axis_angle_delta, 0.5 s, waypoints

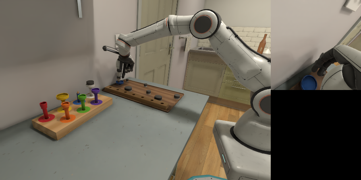R 768 -353 916, 14 -1 -99, 14 -99 3, 61, tips 22 25 177, 34 107 178, 9 108 178, -14 57 94, -31 56 85. Base. Camera 405 593 1248, 24 -89 -39, -96 -27 3

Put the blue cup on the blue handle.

position: 0.0 -0.5 -0.6; rotation: -0.43 0.06 -0.90 0.7; gripper: 6.1; thumb: 0.0 0.0 0.0; ring: 0.0 0.0 0.0; little: 0.0 0.0 0.0
base: 0.0 0.0 0.0
